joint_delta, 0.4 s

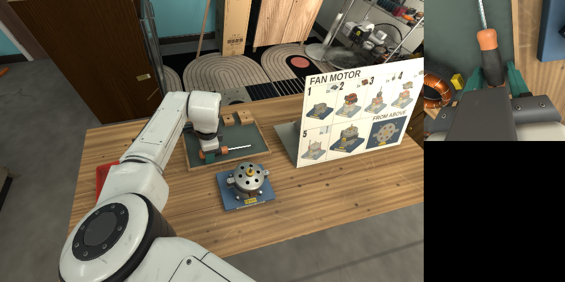R joints -57 70 99 75 -73 -76 66, 834 129 23, 0 0 -100, -100 -4 0, 48. Torso joints 487. Base. Head -12 56. Camera 512 181 577, 55 -11 -83, -20 -98 0

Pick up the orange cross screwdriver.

R499500500501500499501460 B500500500 E500500
